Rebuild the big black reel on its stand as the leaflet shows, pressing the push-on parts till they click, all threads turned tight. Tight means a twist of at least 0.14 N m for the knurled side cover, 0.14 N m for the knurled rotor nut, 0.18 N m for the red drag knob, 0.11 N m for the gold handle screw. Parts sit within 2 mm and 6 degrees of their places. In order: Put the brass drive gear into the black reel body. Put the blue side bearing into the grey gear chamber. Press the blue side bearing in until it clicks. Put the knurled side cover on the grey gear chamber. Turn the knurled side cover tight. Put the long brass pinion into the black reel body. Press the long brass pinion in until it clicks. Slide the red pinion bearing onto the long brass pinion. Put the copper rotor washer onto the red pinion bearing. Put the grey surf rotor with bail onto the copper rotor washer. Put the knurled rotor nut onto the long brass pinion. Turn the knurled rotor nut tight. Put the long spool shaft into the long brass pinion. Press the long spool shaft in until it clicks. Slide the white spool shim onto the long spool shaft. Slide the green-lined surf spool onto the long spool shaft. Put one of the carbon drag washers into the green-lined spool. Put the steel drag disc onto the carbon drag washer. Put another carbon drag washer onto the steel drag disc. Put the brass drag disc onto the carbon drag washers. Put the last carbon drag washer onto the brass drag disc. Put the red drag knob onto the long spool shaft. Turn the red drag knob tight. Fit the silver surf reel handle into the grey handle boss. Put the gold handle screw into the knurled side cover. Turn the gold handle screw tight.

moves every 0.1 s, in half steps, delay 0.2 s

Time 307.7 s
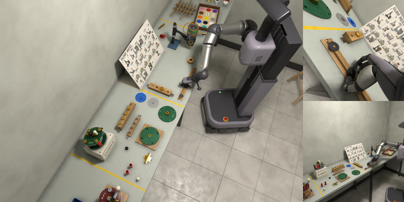C560 R563876499500600500404500526018t514518591i514560592m505537562r491534555e604790554

Rt500500499i500499499
Rt500503499i500497499m500500499r500500499
Rt500504498i501496498m500500497r500500497
Rt500506498i501494498
Rt500506498m500500497
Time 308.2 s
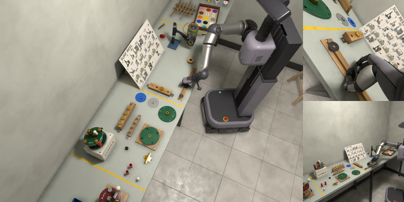C560 R563876499500600500404500526015t514519591i514556592m505537562r491534555e604790554

Rm500500497r500500498
Rr500500498
hold
Ri501493497m500500497r500500498
hold
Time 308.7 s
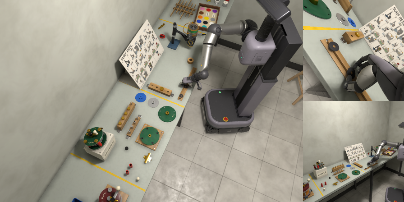C560 R563876499500600500404500526014t514519591i514557592m505537557r491534551e604790554

R502492501
R502476501m500500498r500501498
R504454513500506500500e501472525
R508434538500514500500
R511420566500526500500
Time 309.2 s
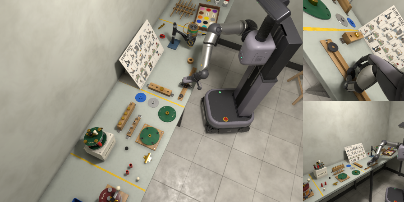C560 R563874499500600500404500526014t514519591i514557592m505537554r491534549e604789554

R515412590500534500500m500501499r500501499
R515410602500538500500
R517408607500540500500e520432584
R519408608500542500500e526438585
R519408608501542498500e530444587
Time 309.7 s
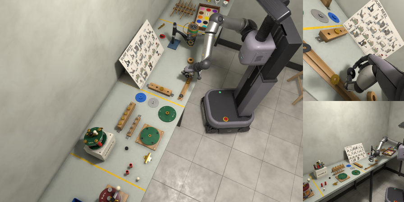C560 R565858514500600500410500544015t514519591i514557592m505538552r491536547e605778565

R518410610501542498500e536446583
R518408610501542498500e542450582
R516408609502542501500e546454582
R517408607502542501500e550460579
R519410608503540499500e551466575
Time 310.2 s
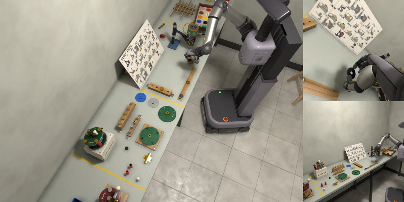C560 R568838538500600499429500570015t514519591i514557592m505538552r491536547e613764586

R519412608501542498500e554472575
R518414610501542498500e555478573
R518420615500544500500e556484571
R520430620500546500500e554490570
R520444624500548500500e551498568
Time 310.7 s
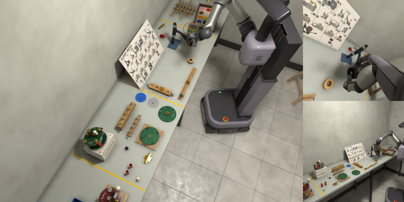C560 R571822558500600500449500586015t514519591i514557592m505538552r491536547e621759598

R520460624503548499500e546506564
R520476620503546499500e541514561
R517490603503540499500
R513496581500532500500
R510498552500520500500
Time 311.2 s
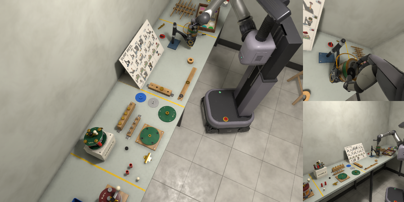C560 R575813583500600500480500598015t514519591i514557592m505538552r491536547e632759612

hold
R503498508502504501500
hold
hold
hold
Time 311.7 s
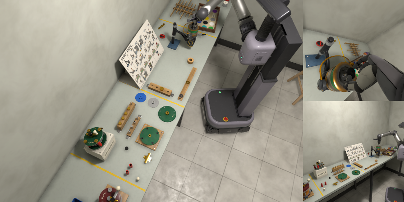C560 R576813592500600500491500600015t514519591i514557592m505538552r491536547e635761618

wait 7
R502500496
hold
hold
hold
R501508498
R502520496
R502528496
R502528496
R501522498t499506497i501493498r500501500
